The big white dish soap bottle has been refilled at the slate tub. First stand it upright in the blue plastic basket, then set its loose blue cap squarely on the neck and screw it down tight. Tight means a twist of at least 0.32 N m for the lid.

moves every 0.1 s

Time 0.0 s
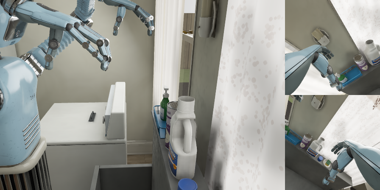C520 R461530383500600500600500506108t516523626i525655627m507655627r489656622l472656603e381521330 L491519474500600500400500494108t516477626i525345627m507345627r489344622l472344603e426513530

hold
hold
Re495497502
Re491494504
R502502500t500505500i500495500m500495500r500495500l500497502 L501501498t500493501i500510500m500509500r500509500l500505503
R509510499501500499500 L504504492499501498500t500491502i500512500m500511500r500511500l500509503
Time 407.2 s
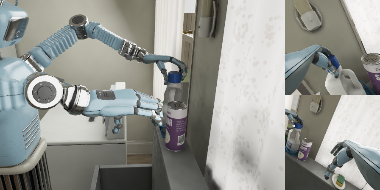C520 R495569380516593532594476523086t517538627i525641627m506641628r489641622l472644606e386535323 L534569484528593476405531509054t516443628i525373627m506372627r489378623l472376606e424519538

Lr500503500
L500500500500500500500
L499500500
hold
hold
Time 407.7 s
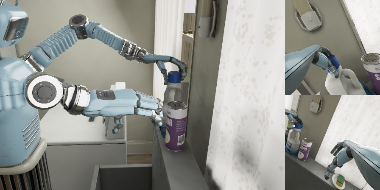C520 R495569380516593532594476523086t517538627i525641627m507641628r489641622l472644606e386535323 L534569484528593476405531509054t517443628i525373627m506372627r489379623l472376606e424519538

Lt500492500i500508500m500506500r500501500
Lt500499500i500501500m500501500r500501500
Lt500502500i500498500m500498500r500498500l500498500
Lt500504500i500496500m500496500r500496500l500495500
Lt500509500i500493500m500493500r500487500l501492500
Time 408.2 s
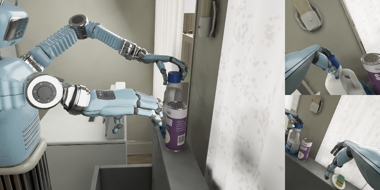C520 R495569380516593532594476523086t517538627i525641627m506641628r489641622l472644606e386535323 L534569484528593476405531509061t517447628i525370627m506369627r489376623l472373606e424519538

Lt500510499i500493500m500493500l500489500
L500500500t500508499i500498500m500499500l500492500
Lt500503500
hold
hold
Lt500496500i500505500m500505500r500504500l500505500
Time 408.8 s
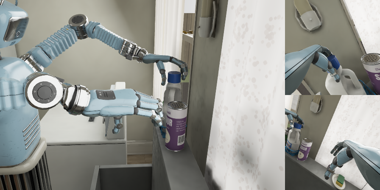C520 R495569380516593532594476523086t517538627i525641627m506641628r489641622l472644606e386535323 L534569484528593476405531509073t516456628i525367627m506366627r489366623l472363606e424519537

Lt500497500
Lt500497500i500505500m500505500r500505500l500505500
Lt500497500i500505500m500505500r500505500l500505500
Lt499497500i500505500m500505500r500505500l500505500
Lt499497500i500501500m500499500r500505500l500505500
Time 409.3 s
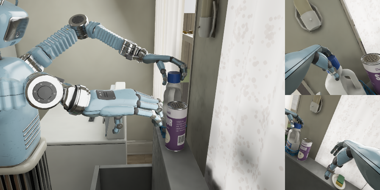C520 R496569380516593532594476523086t517538627i525641627m506641628r489641622l472644606e386535323 L534569484528593476405531509060t516451628i525374627m506373627r489374623l472373606e424519537

Lt499500500i500501500m500501500r500505500l500504500
Lt500494500i499505500m500503500
Lt501488500i499511500m500507499
Lt501485499i499512499m500507499
Lt501485499i499513499m500509499r500502500l500501500
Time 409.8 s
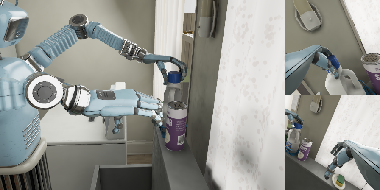C520 R496569380516593532594476523086t517538627i525641627m506641628r489641622l472644606e386535323 L534569484528593476405531509056t516446628i525375627m506373627r489378623l472376606e424519537

Lt501486499i499514499r500503500l500503500
L499500501500499500500
Lm500510499
Lr500503499
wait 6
Lt500493500i499508500m500505500r500501500
Lt500499500i500501500m500501500r500501500
Lt500502500i500498500m500498500r500498500l500498500
Lt500504500i500496500m500496500r500496500l500495500
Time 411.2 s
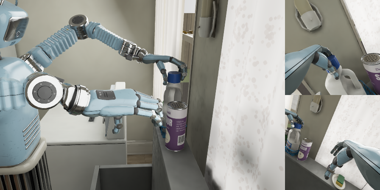C520 R495569380516593532594476523086t517538627i525641627m506641628r489641622l472644606e386535323 L534569484528593476405531509059t516448628i525373628m506371627r489379622l472378606e424519538

L500500501t500507500i500493500m500493500r500489499l501492500
Lt500508500i500493500m500493500r500486500l500488500
Li500496500m500497500r500490500l500491500
Lt500502500m500501500
Ll500497500
L499500500
hold
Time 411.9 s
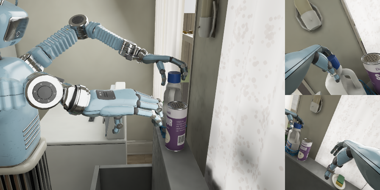C520 R495569380516593532594476523086t517538627i525641627m506641628r489641622l472644606e386535323 L534569484528593476405531509073t516456628i525366628m506367628r489366622l472363606e424519538

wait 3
L500499500
hold
hold
L500500499
hold
hold
Lt500497500i499505500m500505500r500505500l501505500
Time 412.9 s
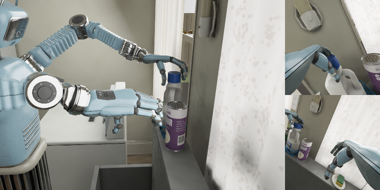C520 R495569380516593532594476523086t517538627i525641627m506641628r489641622l472644606e386535323 L534569484528593476405531509072t516456628i525366628m506367628r489366622l472363606e424519537

hold
Li500505500m500505500r500505500l500505500
Lt500497500i500505500m500505500r500505500l500504500
Lt500497500m500505500r500505500l500504500
Lt500497500i500505500m500500499r500505500l500505500
Lt500502500i500500499m500499500r500505500l500505500
